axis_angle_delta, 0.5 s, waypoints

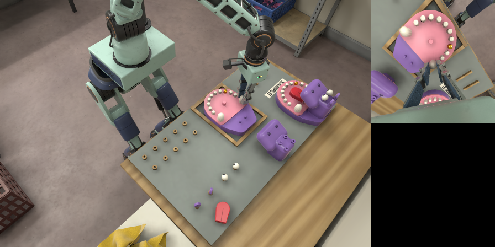R 456 161 80, 0 0 -100, -91 41 0, 21. Base. Camera 741 -418 865, -38 38 -85, 70 71 0

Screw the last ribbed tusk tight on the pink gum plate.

position: 0.0 0.0 -0.2; rotation: -0.01 0.00 1.00 35.4; gripper: 3.2
base: 0.0 0.0 0.0
